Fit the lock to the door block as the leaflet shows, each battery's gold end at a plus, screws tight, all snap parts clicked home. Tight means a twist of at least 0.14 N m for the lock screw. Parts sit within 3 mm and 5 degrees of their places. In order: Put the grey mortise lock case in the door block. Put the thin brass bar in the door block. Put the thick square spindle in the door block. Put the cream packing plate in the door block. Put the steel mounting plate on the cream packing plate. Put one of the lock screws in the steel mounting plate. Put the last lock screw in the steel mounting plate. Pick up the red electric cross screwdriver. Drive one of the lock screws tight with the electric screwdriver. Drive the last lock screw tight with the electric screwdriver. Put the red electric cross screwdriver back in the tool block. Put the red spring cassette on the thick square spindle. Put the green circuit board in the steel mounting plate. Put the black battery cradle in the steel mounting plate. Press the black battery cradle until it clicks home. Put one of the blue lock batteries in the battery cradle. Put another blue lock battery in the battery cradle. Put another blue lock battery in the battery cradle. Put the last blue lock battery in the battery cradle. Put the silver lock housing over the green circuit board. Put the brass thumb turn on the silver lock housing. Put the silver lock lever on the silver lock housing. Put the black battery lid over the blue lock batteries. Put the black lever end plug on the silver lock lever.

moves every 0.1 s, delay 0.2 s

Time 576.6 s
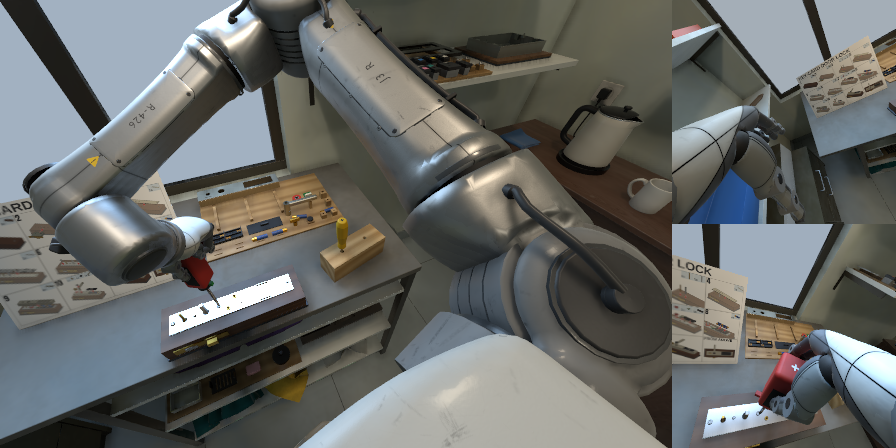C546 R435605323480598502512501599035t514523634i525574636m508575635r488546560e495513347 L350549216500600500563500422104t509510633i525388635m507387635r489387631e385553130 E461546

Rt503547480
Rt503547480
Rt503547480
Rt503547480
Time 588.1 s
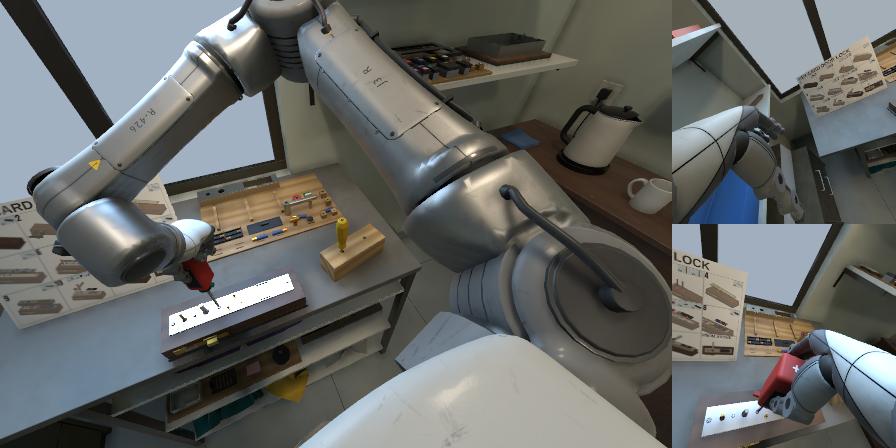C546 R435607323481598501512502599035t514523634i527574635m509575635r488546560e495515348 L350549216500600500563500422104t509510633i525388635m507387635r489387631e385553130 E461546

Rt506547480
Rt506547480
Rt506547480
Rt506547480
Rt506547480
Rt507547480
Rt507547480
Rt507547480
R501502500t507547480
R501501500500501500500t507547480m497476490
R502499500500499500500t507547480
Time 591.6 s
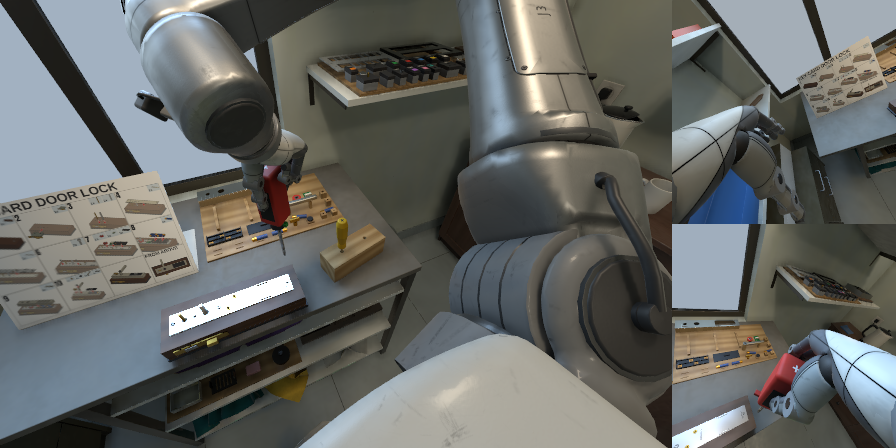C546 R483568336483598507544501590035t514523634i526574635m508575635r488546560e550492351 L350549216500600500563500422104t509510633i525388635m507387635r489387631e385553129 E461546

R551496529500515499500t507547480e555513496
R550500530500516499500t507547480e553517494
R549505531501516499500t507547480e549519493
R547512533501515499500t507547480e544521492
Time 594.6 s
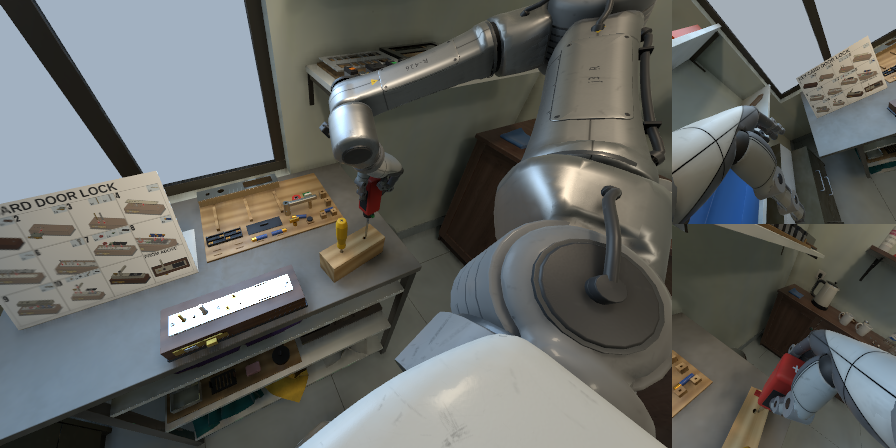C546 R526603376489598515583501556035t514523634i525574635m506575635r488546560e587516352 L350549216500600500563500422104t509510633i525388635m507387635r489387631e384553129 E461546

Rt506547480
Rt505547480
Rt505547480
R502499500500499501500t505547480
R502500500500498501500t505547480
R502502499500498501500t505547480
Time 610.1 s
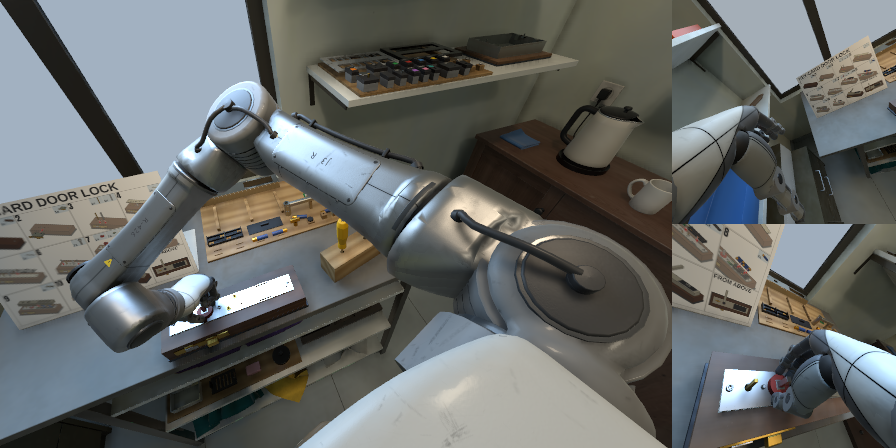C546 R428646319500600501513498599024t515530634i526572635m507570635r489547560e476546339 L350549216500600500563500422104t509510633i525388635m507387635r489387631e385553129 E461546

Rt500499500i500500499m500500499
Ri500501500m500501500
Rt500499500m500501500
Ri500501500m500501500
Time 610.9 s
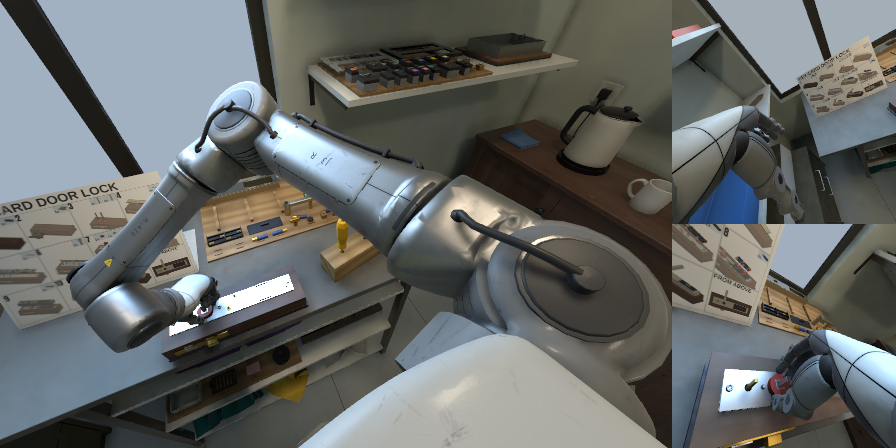C546 R428646319500600501513498599034t514525634i527576635m507575635r489546561e476546339 L350549216500600500563500422104t509510633i525388635m507387635r489387631e385553129 E461546

Rr500499506
Rr500499505
R502498500r500498504
R502491500r500499503
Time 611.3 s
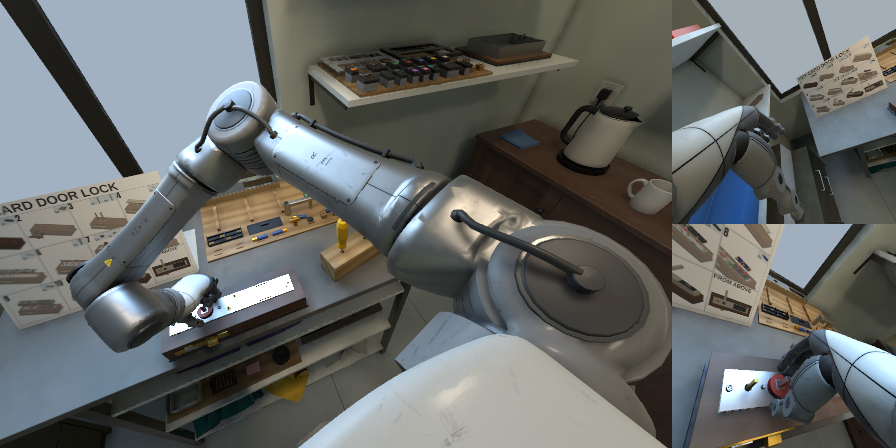C546 R428646319500600502513498599043t514521634i526580635m507580635r489545568e476546339 L350549216500600500563500422104t509510633i525388635m507387635r489387631e385553129 E461546

R501485499
R501488499
R501494500
hold
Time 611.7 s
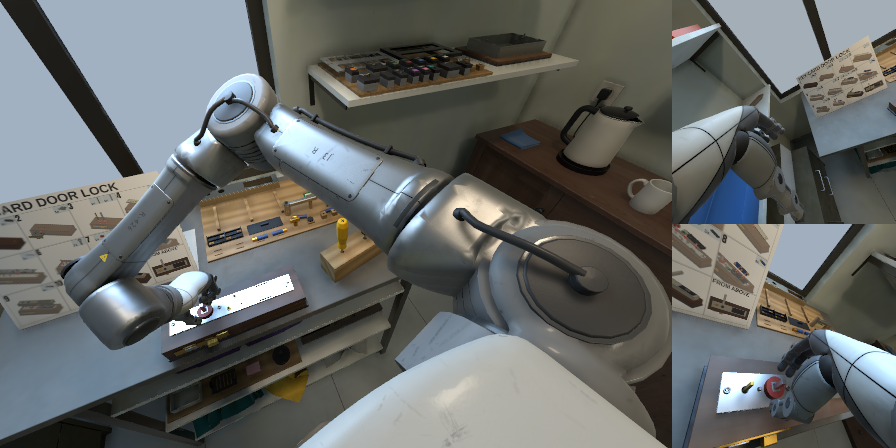C546 R428642319500600502513498599044t514520634i526580635m507580635r489544571e477543340 L350549216500600500563500422104t509510633i525388635m507387635r489387631e385553129 E461546

hold
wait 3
R502500500
hold
hold
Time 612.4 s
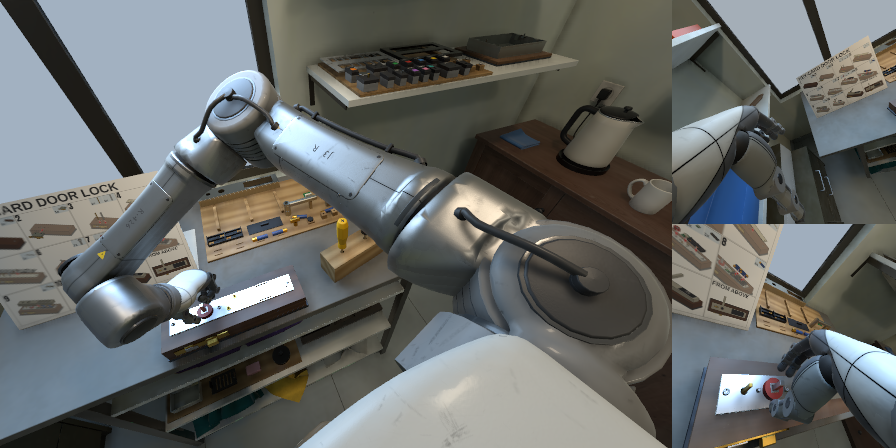C546 R428641319500600502513498599044t514520634i526580635m507580635r489544571e477543340 L350549216500600500563500422104t509510633i525388635m507387635r489387631e385553129 E461546

hold
Re503506503
Re510520509
Re514531513
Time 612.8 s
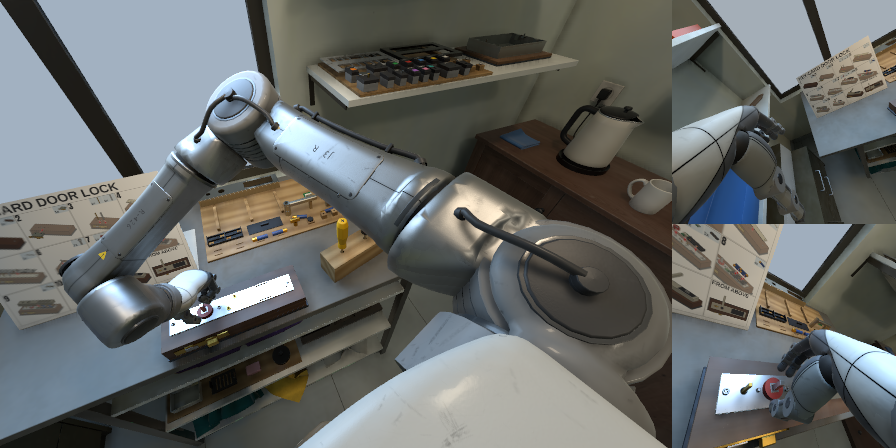C546 R428641319500600501513499599044t514520634i526580635m507580635r489544571e478543340 L350549216500600500563500422104t509510633i525388635m507387635r489387631e385553129 E461546

Re518541515
Re522552517
Re524555517
hold
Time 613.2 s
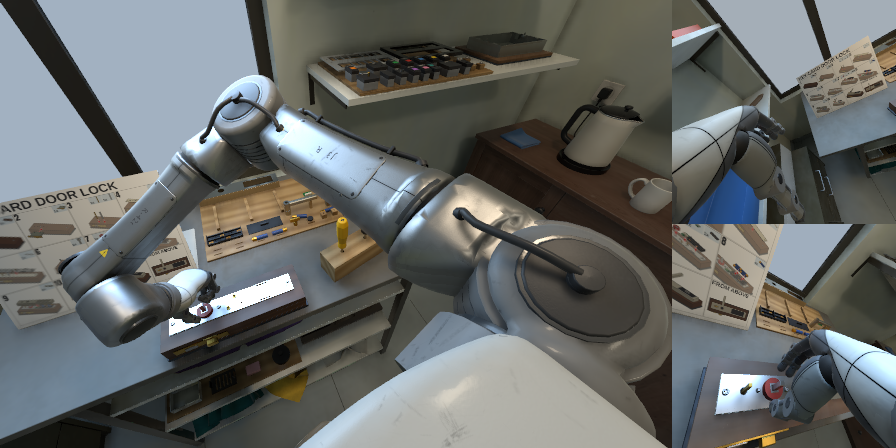C546 R428641319500600501513499599044t514520634i526580635m507580635r489544571e478545341 L350549216500600500563500422104t509510633i525388635m507387635r489387631e385553129 E461546

R504501504500501501500
hold
hold
hold
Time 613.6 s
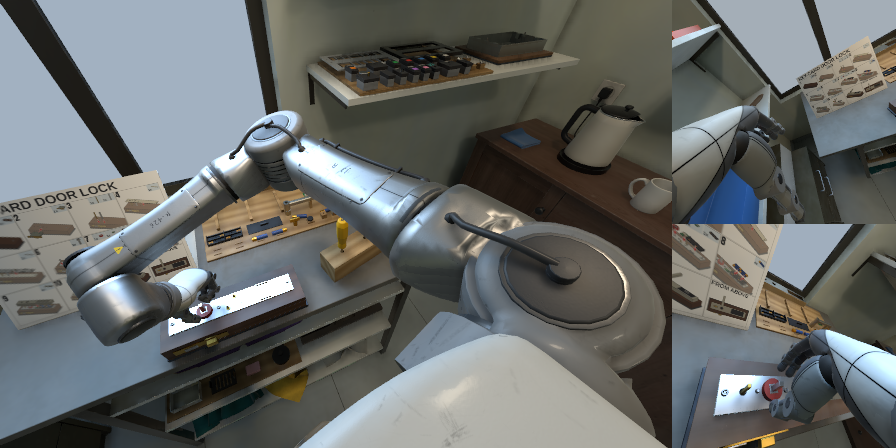C546 R428641319500600501513499599044t514520634i526580635m507580635r489544571e484558345 L350549216500600500563500422104t509510633i525388635m507387635r489387631e385553129 E461546

hold
hold
R501499500i500501500
Rt499496501i499506502m499495497
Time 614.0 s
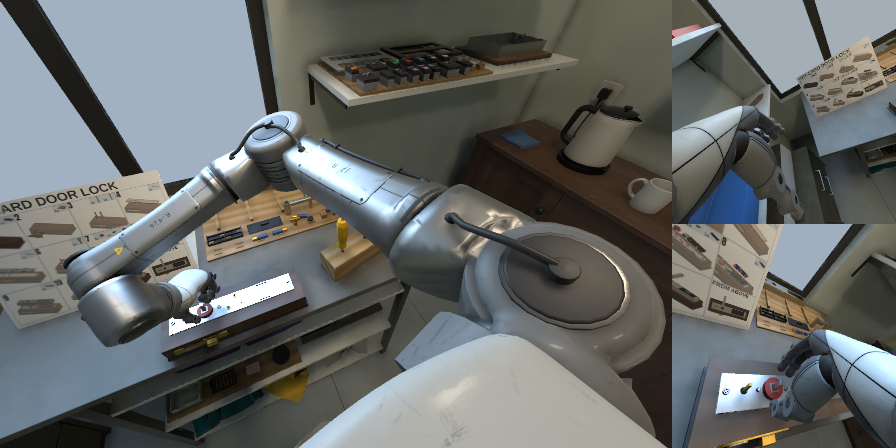C546 R428641319500600501512499599044t514520634i526580635m507580635r489544571e484558346 L350549216500600500563500422104t509510633i525388635m507387635r489387631e385553129 E461546

Rt498487501i497517502m498478484
Rt496477500i495525500m499471467
Rt496475498i494524497m501475453
Rt497482498i493515497m501488467
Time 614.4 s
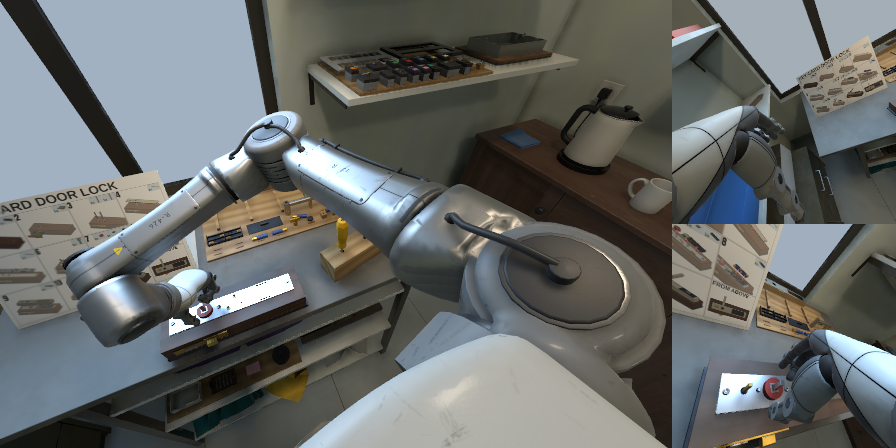C546 R428641319500600501512499599054t511508635i523598637m505558617r489544571e484558346 L350549216500600500563500422104t509510633i525388635m507387635r489387631e385553129 E461546

Ri496506498m501497482
Rm500500494
Rm500500496
Rt501503501i500495501m500500498
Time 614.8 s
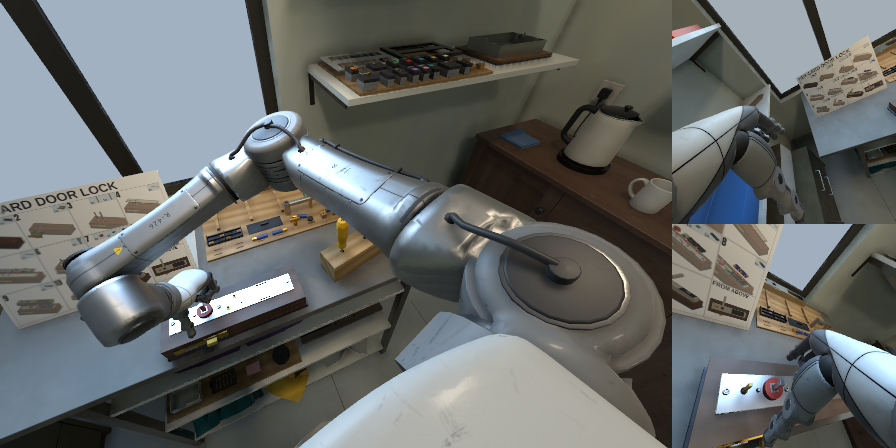C546 R428641319500600501512499599073t509490633i517612634m507547582r489544571e484558346 L350549216500600500563500422104t509510633i525388635m507387635r489387631e385553129 E461546

R498496501t501507501i500491501e496494497
R493491503t502510501i500489501e492483495
R492487513t502511500i500489500e497481499
R494485525500498500500t502510500i500490500
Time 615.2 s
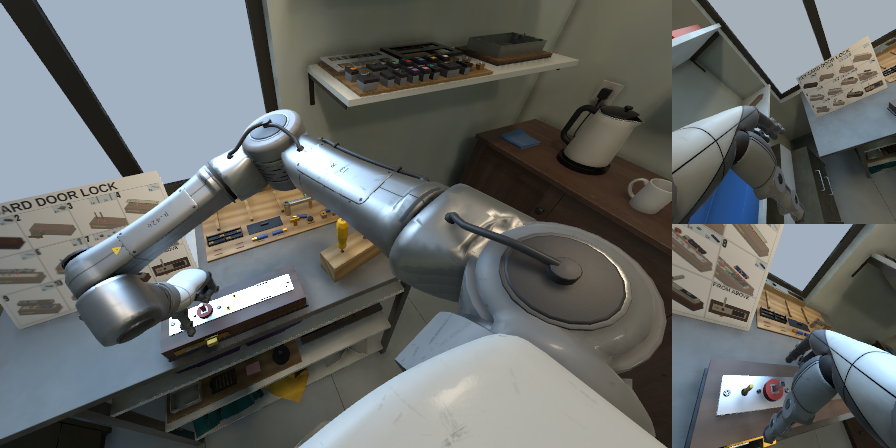C546 R427640320500600501512499599062t510497634i517603635m506547580r489544571e483556345 L350549216500600500563500422104t509510633i525388635m507387635r489387631e385553129 E461546

R502487540500497500500t502509500i500489500
R510491550500496500500t502509500i500489500
R516495554500496500500t502510500i500489500
R519497553500495501500t502510500i500490500
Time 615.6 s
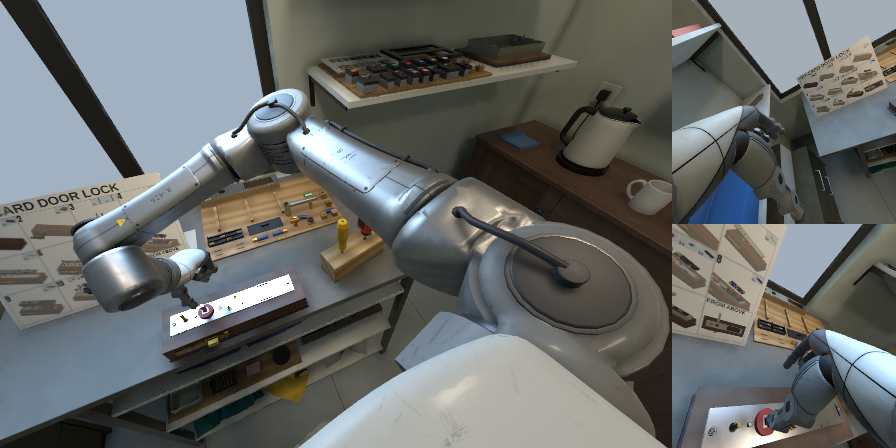C546 R427636335501600501509499600043t512509634i517589635m506547580r489544571e490549351 L350550216500600500563500422104t509510633i525388635m507387635r489387631e385554129 E461546

R520497552500495501500t502510500i500490500e541498522
R521497552500495500500t501508500i499489500e539499519
R521498553501495500500t501507500i500489500e538499516
R521498553501495501500t501508500i500495500e535495513
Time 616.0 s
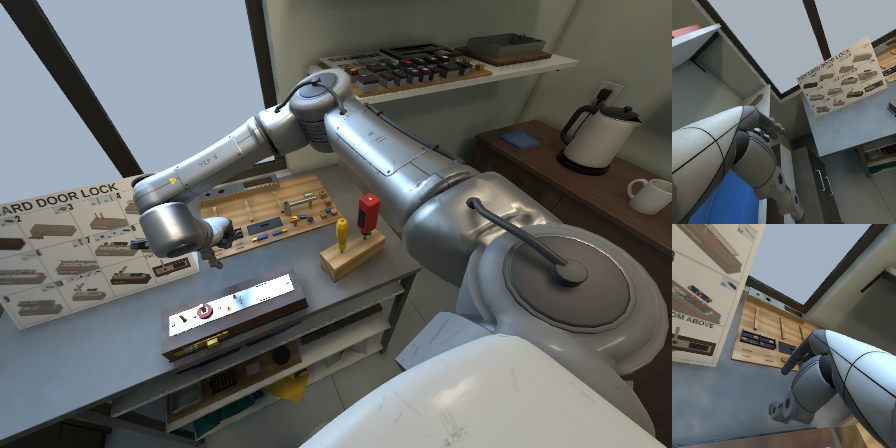C546 R434634357500600501501499600024t514521634i516576635m507547580r489544571e507546360 L350549215500600500563500422104t509510633i525388635m507387635r489387631e385553129 E461546

R522499552500495501500t501509500i500495500e533495511
R523499551500495501500t500500499i500498500e533499510
R523500551501495501500t500504499i501491498m500500499r500500499e531502508
R523502552501495501500t500501500i500498500m500501500r500499500e527502506
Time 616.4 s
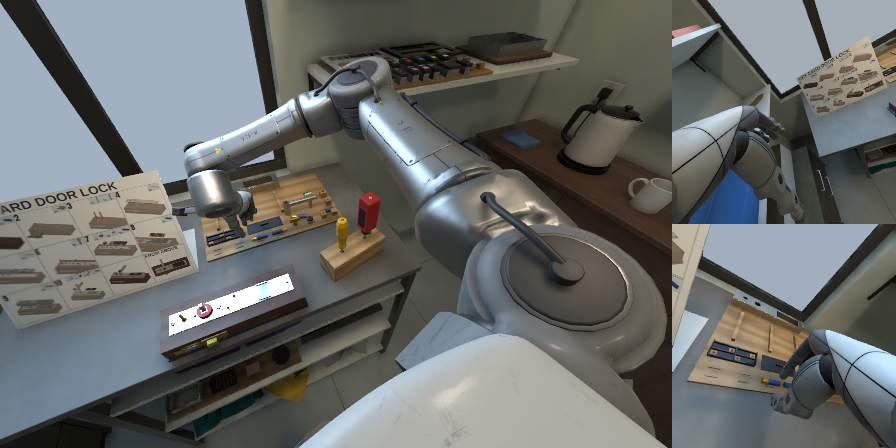C546 R443635380500600501494499600012t515529634i517569636m507547580r489544571e522545365 L350549215500600500563500422104t509510633i525388635m507387635r489387631e385554129 E461546

R523502552500495500500t500503501r500500501
R524502551500495500500t500503501m500500501r500500501
R525506551501495501500t500501500i499500500
R524508551501495501500t501503500i500501500
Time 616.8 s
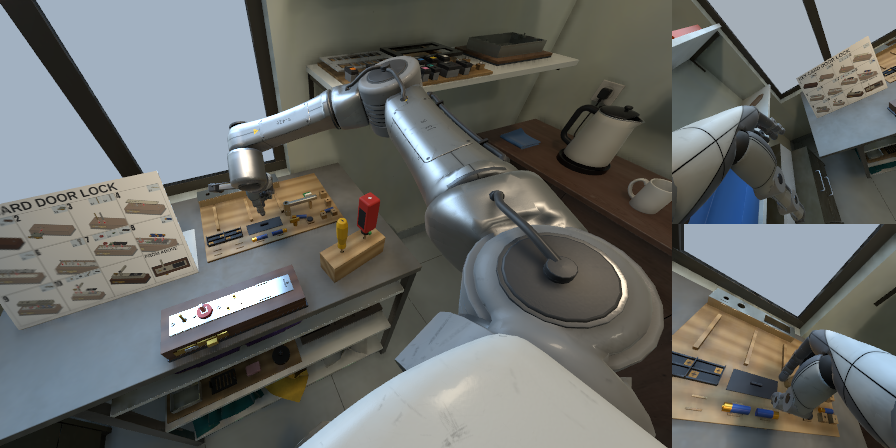C546 R452635402501600501486499599010t515531634i517567636m507547580r489543572e533545367 L350549215500600500563500422104t509510633i525388635m507387635r489387631e385553129 E461546

R524510549501494501500
R525512549501494501500
R527515548501494501500
R526517546500494501500
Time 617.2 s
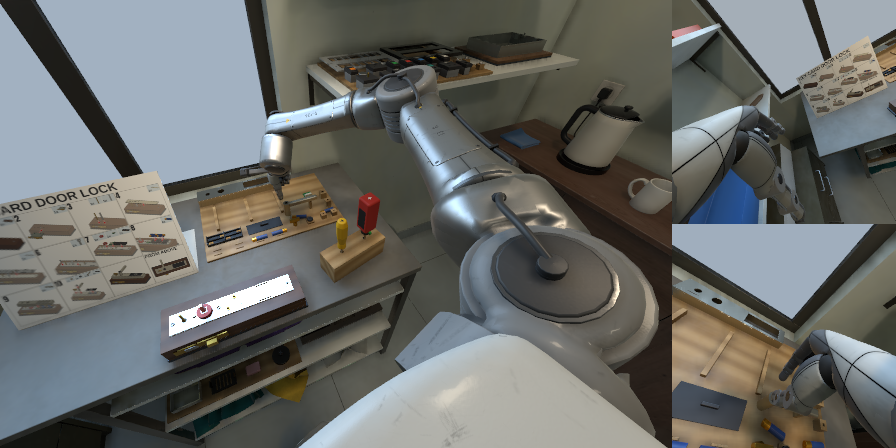C546 R462640423500600502478498597007t516534634i517567635m507547581r489543572e540550368 L350549215500600500563500422104t509510633i525388635m507387635r489387631e385553129 E461546

R527519543500494502500
R528521539501493502500
R526515524502494501500
R522507508501496501500
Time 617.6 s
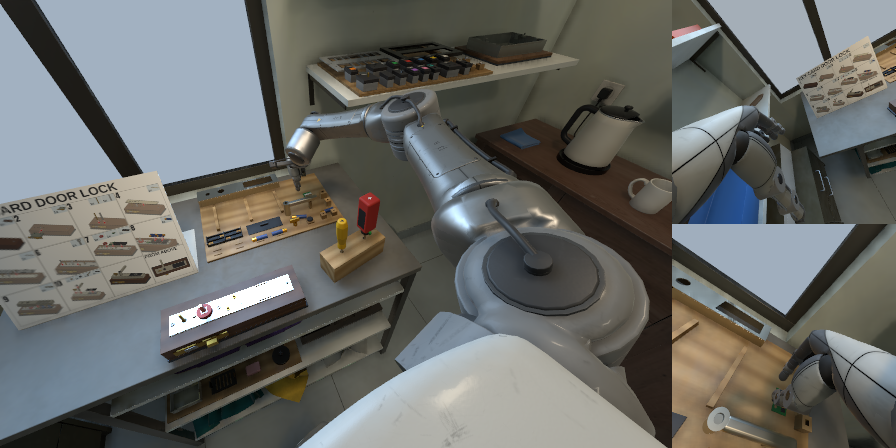C546 R473647442500600501468499595007t516534634i517567636m507547581r489543572e543561367 L350549215500600500563500422104t509510633i525388635m507387635r489387631e385553129 E461546

R514503498501497501500
R505505496
R501505497
R500503499
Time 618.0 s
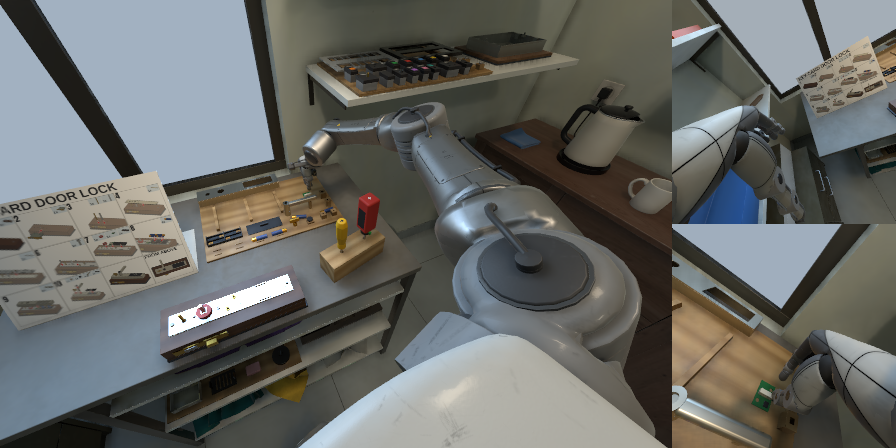C546 R479650444499600503464497593007t516534634i517567636m507547581r489543572e547563367 L350549215500600500563500422104t509510633i525388635m507387635r489387631e384553129 E461546

hold
hold
hold
hold
hold
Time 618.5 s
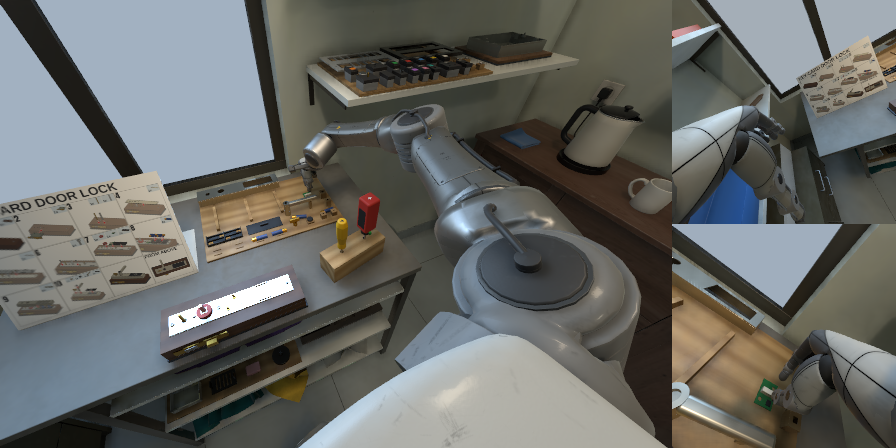C546 R479651443499600503464497593007t516534634i517567636m507547581r489543572e547564366 L350549215500600500563500422104t509510633i525388635m507387635r489387631e385553129 E461546

R500499498
hold
hold
hold
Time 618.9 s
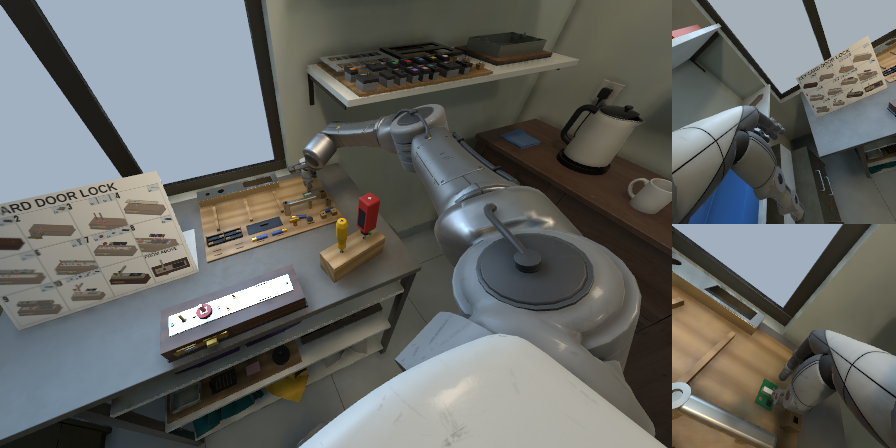C546 R478651443499600503464497593007t516534634i517567636m507547581r489543572e547563366 L350549215500600500563500422104t509510633i525388635m507387635r489387631e385553129 E461546

R501501500
R502505500
R501509499
R500510499
R500511499
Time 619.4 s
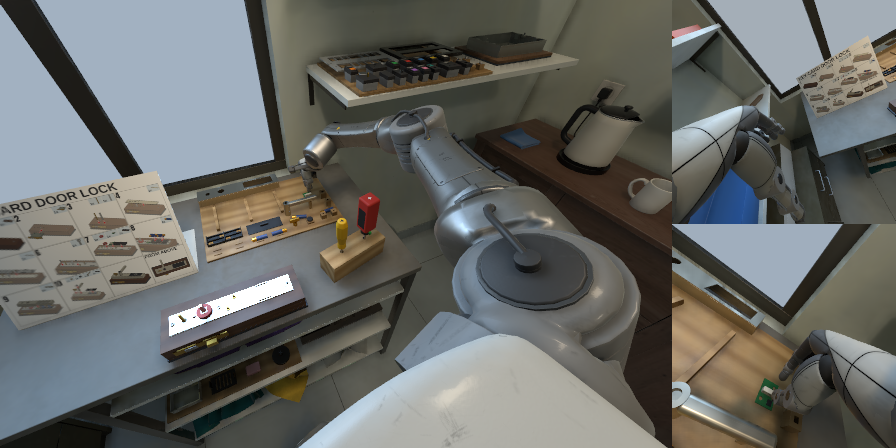C546 R479653443499600502464497593007t516534634i517567636m507547581r489543572e547565366 L350549215500600500563500422104t509510633i525388635m507387635r489387631e385553129 E461546

R501511499
R501509499
R501505499
hold
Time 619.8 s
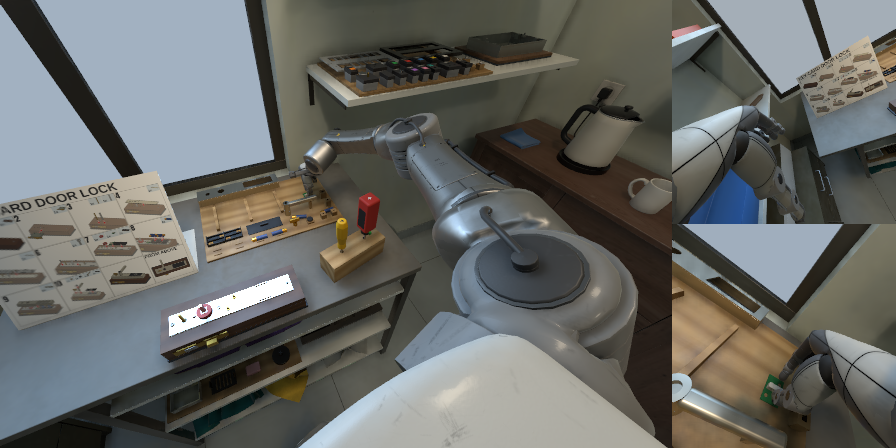C546 R479658443499600502464498593007t516534634i517567636m507547581r489543572e545569366 L350549215500600500563500422104t509510633i525388635m507387635r489387631e385553129 E461546

hold
Rt500501500i500498500
Rt501505500i500495500
Ri500495500
Rt501505500i501495500
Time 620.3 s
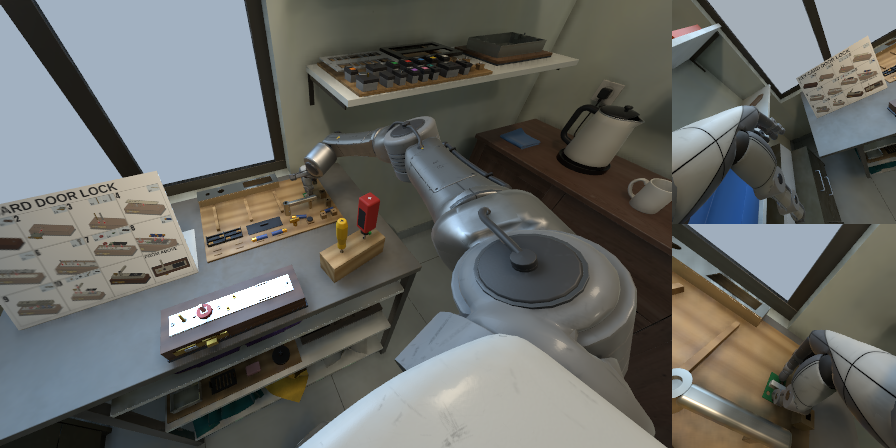C546 R479659443499600502464497593006t516535634i517566636m507547581r489543572e545569366 L350549215500600500563500422104t509510633i525388635m507387635r489387631e385553129 E461546

Rt501504500i501495500
Rt501504500i500499500
Rt500502499i500497499
Rt500507498i501492497m500500498r500500498
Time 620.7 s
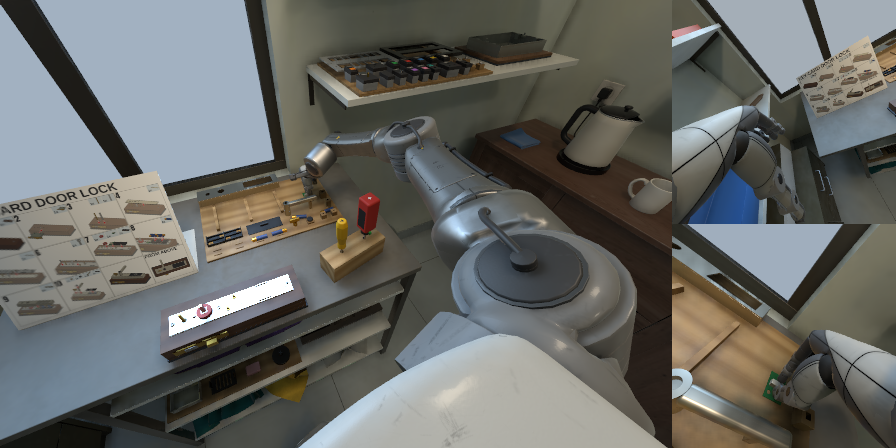C546 R479659443499600502464497593000t517540635i518561636m507547581r489543572e545569366 L350549215500600500563500422104t509510633i525388635m507387635r489387631e385553129 E461546

Rt501512496i502486495m500500496r500500497
Rt501514495i502485494r500500497
Rt501514495m500500497r500500497
Rt501514495m500500497r500500497
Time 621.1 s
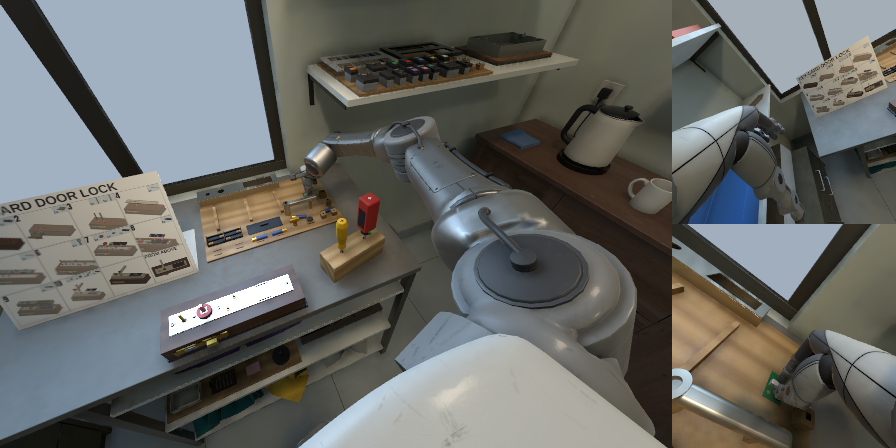C546 R479659443499600502464497593000t517541634i517560635m507547578r489543569e545569366 L350549215500600500563500422104t509510633i525388635m507387635r489387631e385553129 E461546

Rt501514495m500500497r500500497
Rt501514495m500500497r500500497
Rt501514495m500500497r500501497
R501498499t501514495m500500497r500501497
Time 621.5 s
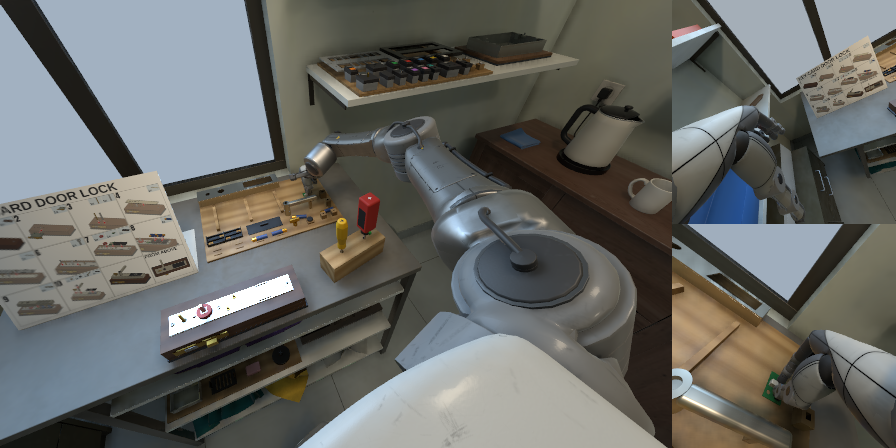C546 R479659443499600502464497593000t517541634i517560635m507547574r489543565e545569366 L350549215500600500563500422104t509510633i525388635m507387635r489387631e385553129 E461546

R500493499t501514495m500500497r500501497
R498486499t501514495m500500497
R489478495500501500500t501514495m500500497r500501498
R480474488499503500500t501514495m500501498
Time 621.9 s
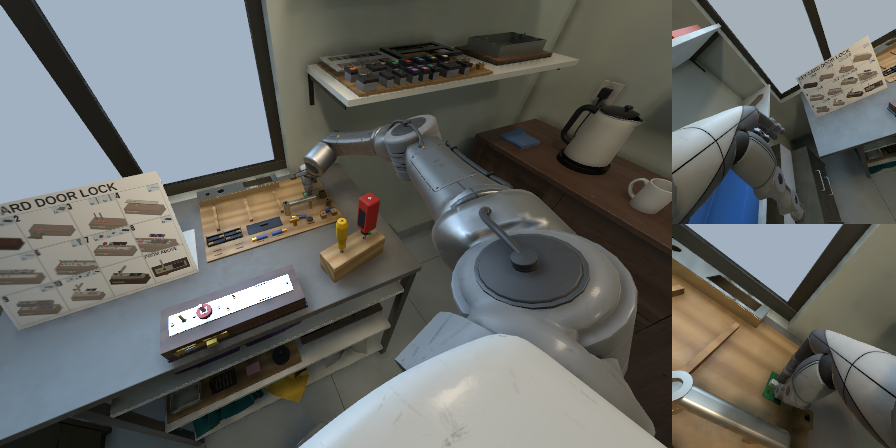C546 R478656443499600503464497593000t517541634i517560635m507548570r489545562e545567366 L350549215500600500563500422104t509510633i525388635m507387635r489387631e385553129 E461546

R472472477499503500500t501514495m500501498r500502499
R470474466500502500500t501514495
R471476458t501514495
R475480453t501514495
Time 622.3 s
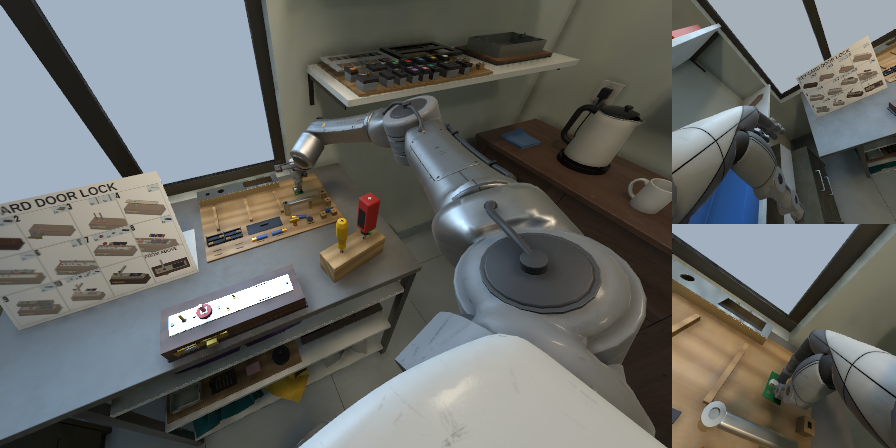C546 R467646435498600502467497594000t517541634i517560635m507549568r489547560e543557367 L350549215500600500563500422104t509510633i525388635m507387635r489387631e385553129 E461546

R479484450t501514495
R481486448t501514495
R483488446t501514495
R484491445499499499500t501514495
